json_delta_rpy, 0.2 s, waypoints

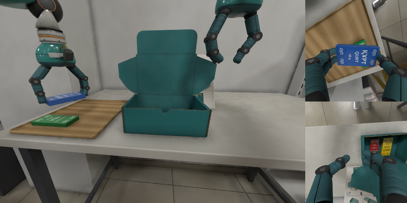R 513 -150 215, 0 1 -100, 1 100 1, 30, tips 0 -24 146, 12 23 146, -12 23 147. L 525 321 105, 0 1 -100, -87 49 0, 95, tips 0 59 145, 12 -53 147, -12 -53 147. Base. Head 5 18. Camera 196 8 193, 95 9 -30, 9 -100 0

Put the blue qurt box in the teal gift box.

{"right": {"position": {"x": -0.1, "y": 0.0, "z": 0.1}, "thumb": {"thumb_x": 0.0, "thumb_y": 0.3, "thumb_z": -0.3}, "index": {"index_x": 0.0, "index_y": 0.7, "index_z": -0.1}, "middle": {"middle_x": 0.0, "middle_y": 0.7, "middle_z": 0.0}}, "left": {"position": {"x": 4.5, "y": -28.7, "z": 9.3}, "rotation": {"roll": 0.0, "pitch": 0.0, "yaw": -15.5}, "grip": 0.63, "thumb": {"thumb_x": 0.0, "thumb_y": -15.6, "thumb_z": 0.9}, "index": {"index_x": 0.0, "index_y": 12.7, "index_z": 0.1}, "middle": {"middle_x": 0.0, "middle_y": 11.7, "middle_z": 0.2}}, "base": {"forward": 0.0, "left": 0.1, "turn_left": 0.0}}
